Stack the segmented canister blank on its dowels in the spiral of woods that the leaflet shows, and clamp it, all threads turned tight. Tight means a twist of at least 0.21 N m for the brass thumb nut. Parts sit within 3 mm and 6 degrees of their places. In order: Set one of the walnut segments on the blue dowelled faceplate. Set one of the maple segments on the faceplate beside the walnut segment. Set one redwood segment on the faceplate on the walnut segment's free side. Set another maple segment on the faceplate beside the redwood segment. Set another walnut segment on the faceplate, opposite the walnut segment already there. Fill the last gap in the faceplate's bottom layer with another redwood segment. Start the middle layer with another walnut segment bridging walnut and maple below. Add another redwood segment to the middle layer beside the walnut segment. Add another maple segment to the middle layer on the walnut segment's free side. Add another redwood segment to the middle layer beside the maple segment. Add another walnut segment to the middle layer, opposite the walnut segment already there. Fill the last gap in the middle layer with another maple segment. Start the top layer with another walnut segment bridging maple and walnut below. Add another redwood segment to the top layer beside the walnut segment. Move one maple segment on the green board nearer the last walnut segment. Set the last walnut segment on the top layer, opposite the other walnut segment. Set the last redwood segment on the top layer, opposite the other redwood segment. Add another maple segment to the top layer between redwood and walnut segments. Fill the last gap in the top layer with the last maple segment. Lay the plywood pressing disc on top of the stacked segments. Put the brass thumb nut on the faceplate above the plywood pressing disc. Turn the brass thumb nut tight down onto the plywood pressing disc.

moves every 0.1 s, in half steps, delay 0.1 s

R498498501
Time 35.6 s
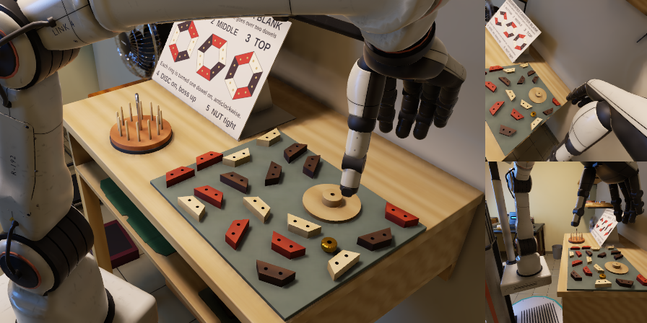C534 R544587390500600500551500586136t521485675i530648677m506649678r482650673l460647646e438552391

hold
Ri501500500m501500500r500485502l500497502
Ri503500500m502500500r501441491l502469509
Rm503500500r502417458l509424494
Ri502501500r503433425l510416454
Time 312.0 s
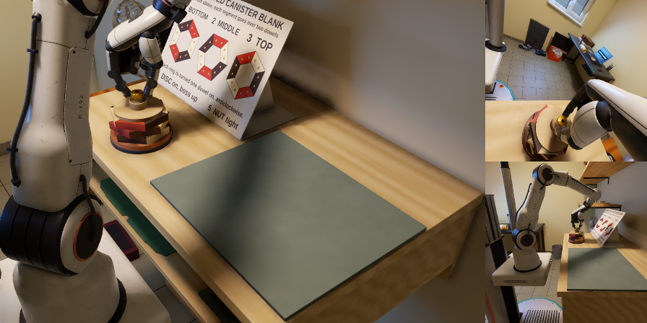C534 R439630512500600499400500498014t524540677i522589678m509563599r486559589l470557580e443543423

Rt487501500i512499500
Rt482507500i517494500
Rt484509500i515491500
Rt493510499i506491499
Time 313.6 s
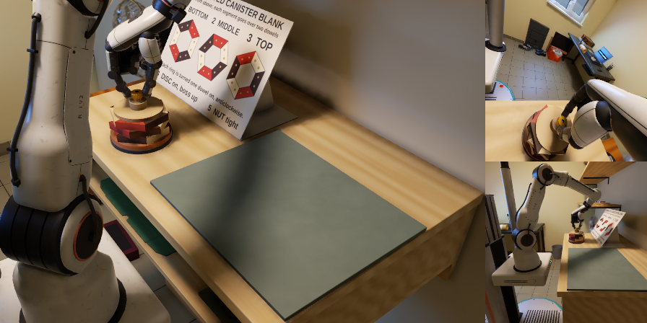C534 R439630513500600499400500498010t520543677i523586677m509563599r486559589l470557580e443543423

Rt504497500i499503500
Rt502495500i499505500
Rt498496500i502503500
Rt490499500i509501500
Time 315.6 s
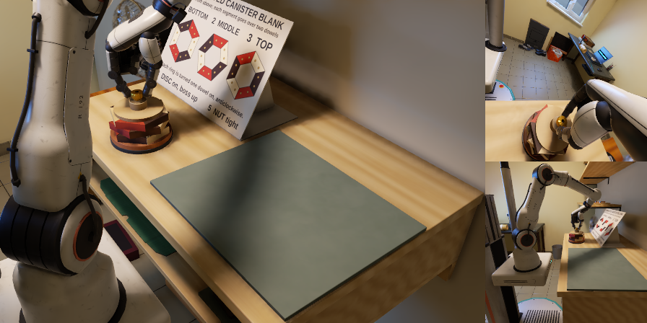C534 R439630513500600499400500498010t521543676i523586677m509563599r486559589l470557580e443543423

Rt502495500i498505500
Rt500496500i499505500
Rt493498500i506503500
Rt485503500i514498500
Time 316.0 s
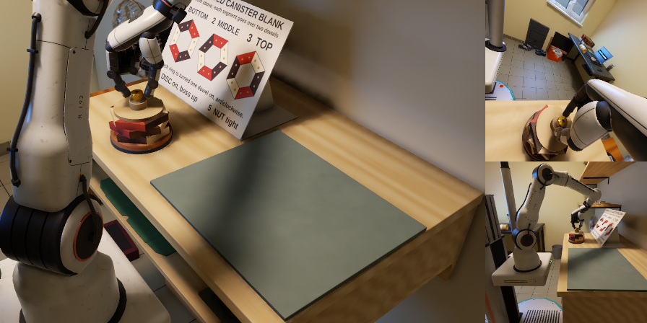C534 R439630512500600499400500498017t521539677i523591678m509563599r486559589l470557580e443543423

Rt482507500i518493500
Rt486510500i513491500
Rt495509499i504491499
Rt504510499i496490498
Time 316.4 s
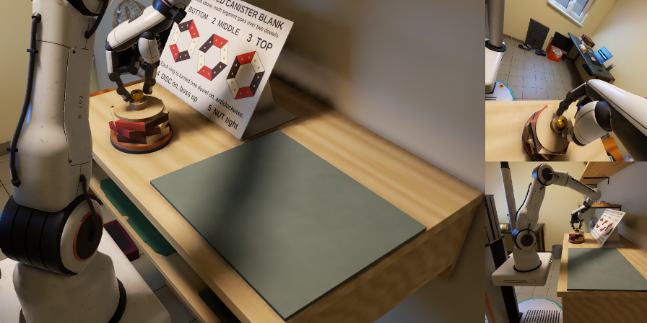C534 R439630512500600499400500498003t503548677i542582677m509563599r486559589l470557580e443543423

Rt509511499i494489497
Rt509506500i494491498
Rt509504500
Rt510504499i494493497
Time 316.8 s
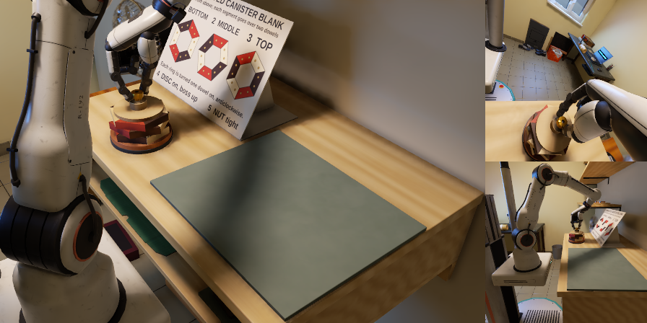C534 R439630512500600498400500498000t507551677i539580678m509563599r486559589l470557580e443543423

Rt510504498i493493496
Rt511505498i492493496
Rt512506498i492492496
Rt513508497i493491496
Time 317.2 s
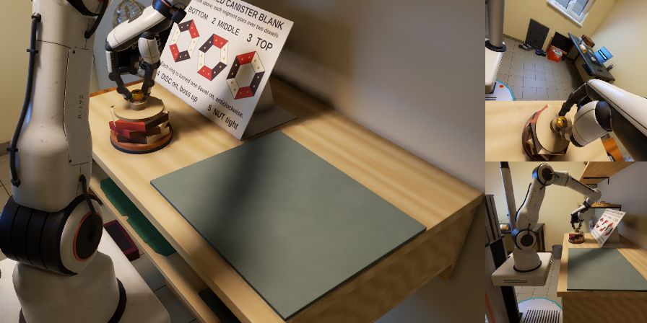C534 R439630512500600498400500498007t512546677i532584678m509563599r486559589l470557580e443543423

Rt512510497i493490496
Rt510511497i496490497
Rt505499500i498501500
Rt503496500i500504500
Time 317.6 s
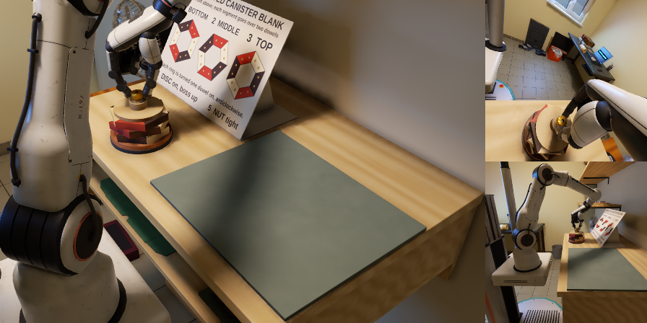C534 R439630513500600499400500498010t522543677i522586678m509563599r486559589l470557580e443543423

Rt502495500i499505500
R499498496t497497500i503503500
Rt488500500i510500500
Rt482505500i517495500
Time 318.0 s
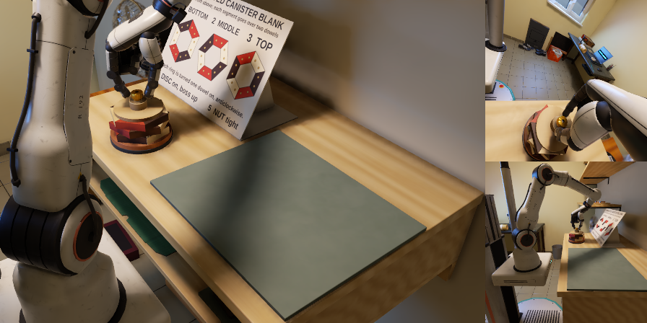C534 R439630512500600499400500498017t521539677i524591678m509563599r486559589l470557580e443543423

Rt483509500i516492500
Rt491510499i508491499
Rt501510499i499490498
Rt508511499i494489497
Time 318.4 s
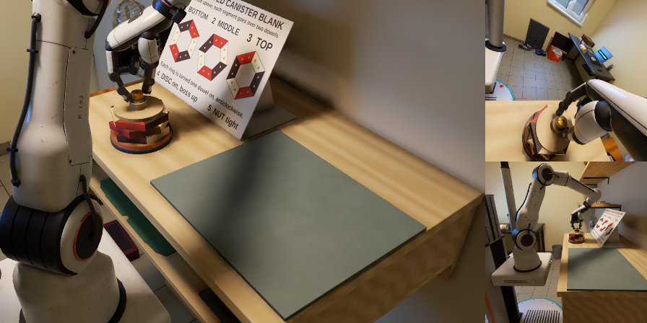C534 R439630512500600499400500498003t503548676i542581677m509563599r486559589l470557580e443543423

Rt509510499i494489497
Rt509505500i495492498
Rt509504499i494493497
Rt511504499i493494497
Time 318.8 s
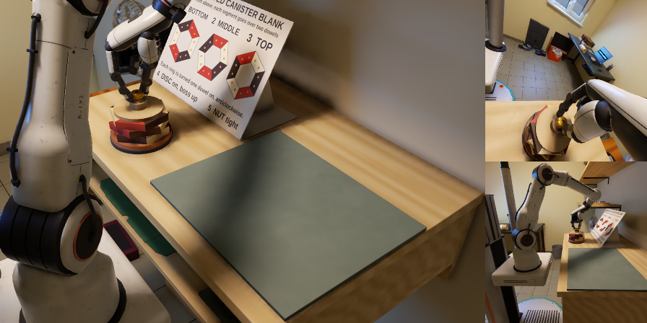C534 R439630512500600498400500498000t507550677i538580678m509563599r486559589l470557580e443543423

Rt512505498i492494496
Rt513506498i492493497
Rt513507497i492492496
Rt512509497i493491497
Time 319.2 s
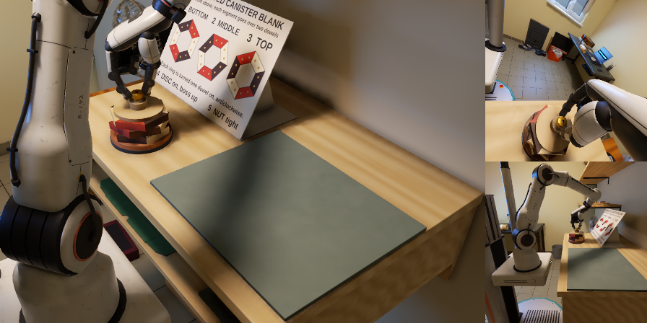C534 R439630512500600499400500498007t514545677i530585678m509563599r486559589l470557580e443543423

Rt511510497
Rt509511497i498490497
Rt504497500i498503500
Rt503495500i499505500
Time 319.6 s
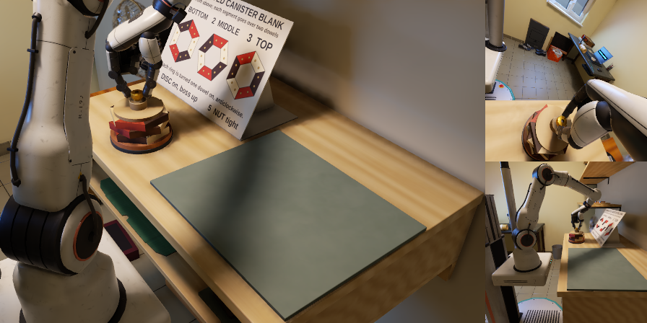C534 R439630513500600499400500498011t522542677i522586678m509563599r486559589l470557580e443543423

Rt500496500i501505500
Rt492498500i508502500
Rt484503500i515497500
Rt481508500i517492500
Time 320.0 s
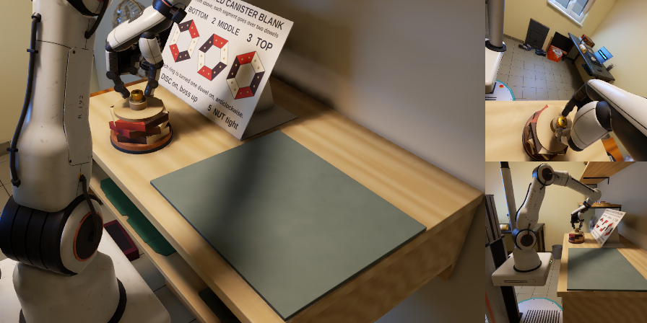C534 R439630512500600499400500498017t518538677i528590678m509563599r486559589l470557580e443543423

Rt487510500i511491500
Rt497510499i502491499
Rt506511499i496490498
Rt509511499i493489497
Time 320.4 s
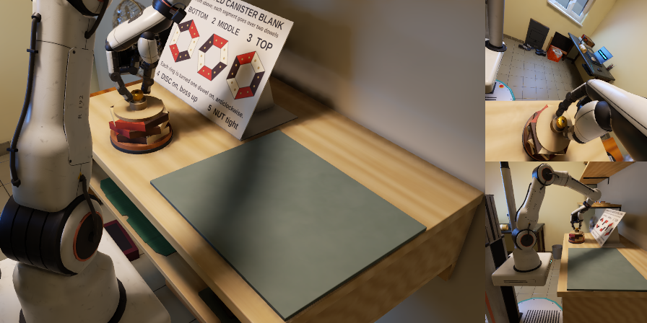C534 R439630512500600498400500498000t505551676i540580677m509563599r486559589l470557580e443543423

Rt509505500i494492498
Rt509504499
Rt510504499i494493497
Rt511505498i493493496
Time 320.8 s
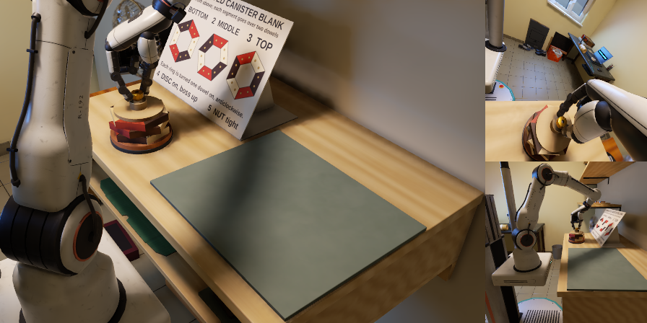C534 R439630512500600499400500498001t507550676i538581678m509563599r486559589l470557580e443543423

Rt512505498i492493496
Rt513506498i492492496
Rt513508497i493491496
Rt512510497i494490496
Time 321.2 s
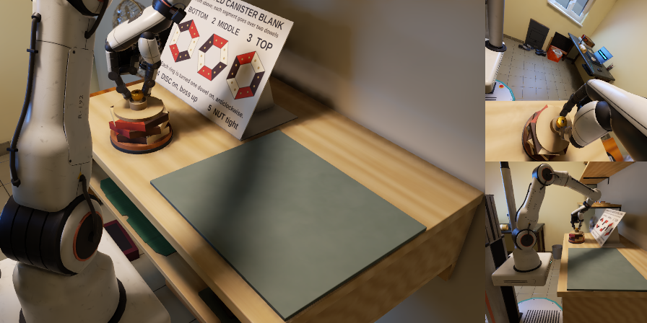C534 R439630512500600498400500498009t515544677i528585678m509563599r486559589l470557580e443543423

Rt510511497
Rt505499500i498501500
Rt503496500i500505500
R499498496t501495500i499505500
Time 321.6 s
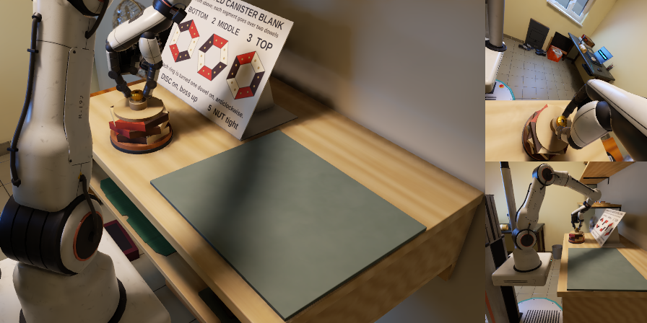C534 R439630513500600499400500498012t523542677i522587678m509563599r486559589l470557580e443543423

Rt495497500i505503500
Rt486501500i512499500
Rt481507500i517494500
Rt484510500i514491500
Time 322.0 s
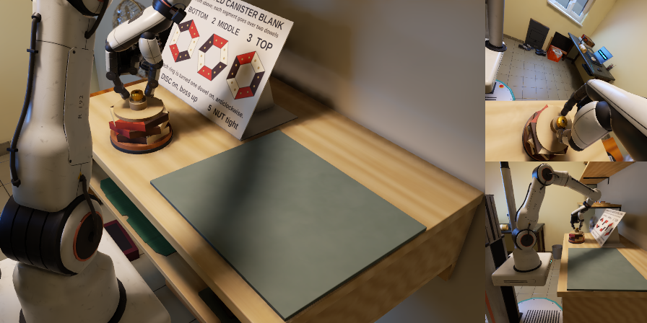C534 R439630512500600499400500498016t513539677i532590678m509563599r486559589l470557580e443543423

Rt493510499i506491499
Rt503510499i498490498
Rt509511499i494489497
Rt510506500i494491498
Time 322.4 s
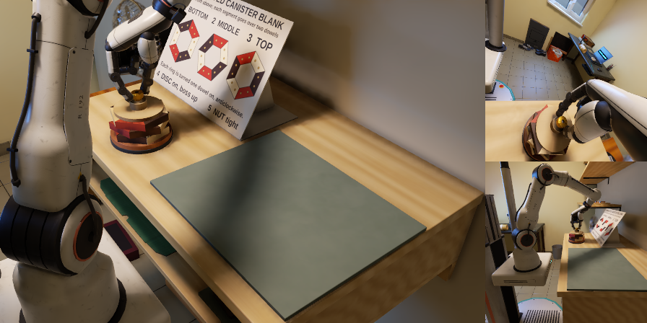C534 R439630512500600498400500498000t505552676i540580677m509563599r486559589l470557580e443543423

hold
Rt509504499i494493497
Rt510504498i493493496
Rt512505498i492493496
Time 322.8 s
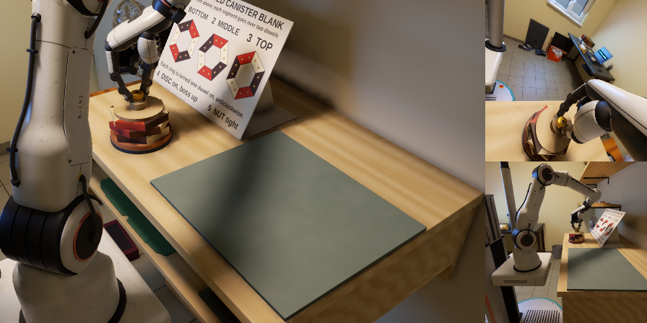C534 R439630512500600498400500498002t508549677i537581678m509563599r486559589l470557580e443543423

Rt513506497i492493496
Rt513508497i492492496
Rt512509497i493491497
Rt510511497
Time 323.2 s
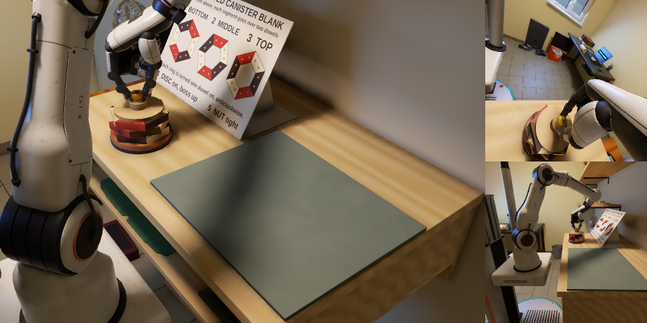C534 R439630513500600499400500498010t519543676i524586677m509563599r486559589l470557580e443543423

Rt505499500i497501500
Rt503497500i499504500
Rt503495500i500505500
Rt499497500i502504500
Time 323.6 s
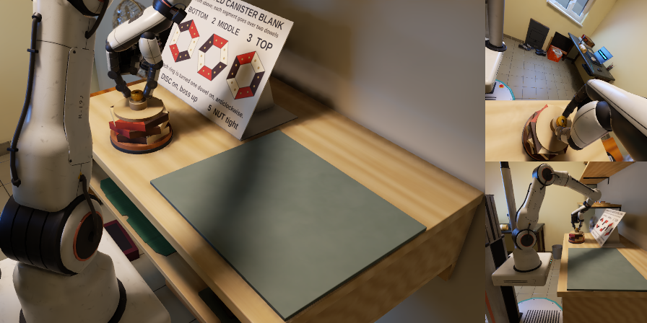C534 R439630512500600499400500498014t523541677i522588677m510563599r486559589l470557580e443543423

Rt490499500i509501500
Rt482505500i515496500
Rt482509500i517492500
Rt490510500i510491500
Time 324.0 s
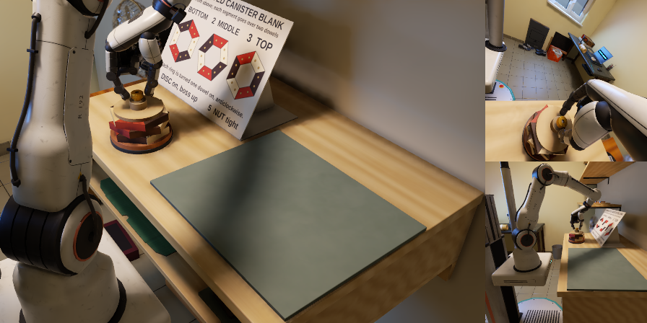C534 R439630512500600499400500498011t506543677i538587678m509563599r486559589l470557580e443543423

Rt500510500i501491499
Rt507511499i495489497
Rt508510499i493489497
Rt508505500i494492498
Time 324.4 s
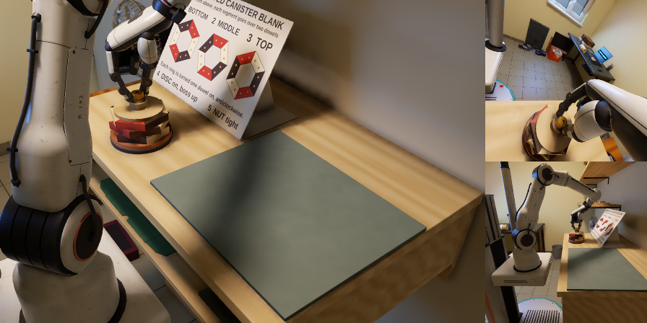C534 R439630512500600498400500498000t506552677i540579677m509563599r486559589l470557580e443543423

Rt509504499i494493497
Rt510504499i494493497
R502500499t511505498i493493496
Rt512506497i492493496
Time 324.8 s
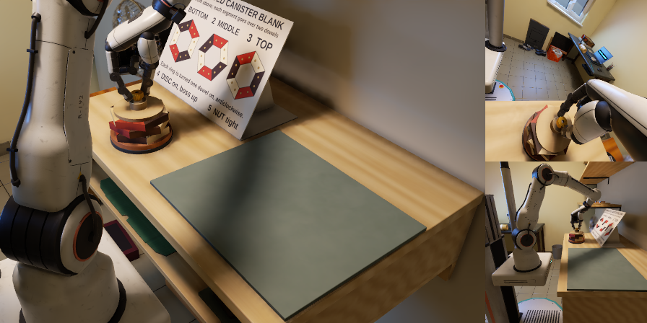C534 R439630512500600498400500498004t509547677i534582678m509563599r486559589l470557580e443543423

Rt513507497i492492496
Rt513508497i493491496
Rt511510497i495490497
Rt509511497i498490497
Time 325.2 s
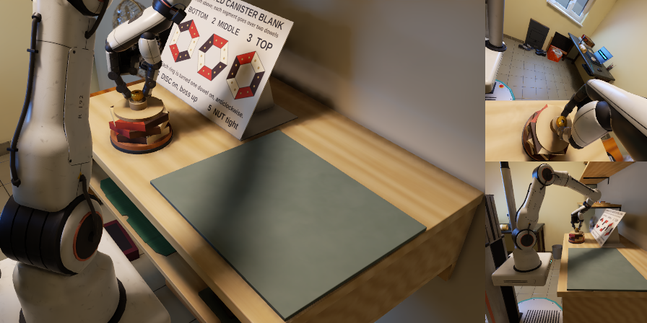C534 R439630513500600499400500498010t520543676i523585677m509563599r486559589l470557580e443543423

Rt504498500i498502500
Rt503495500i499505500
Rt501495500i500505500
Rt494498500i506503500
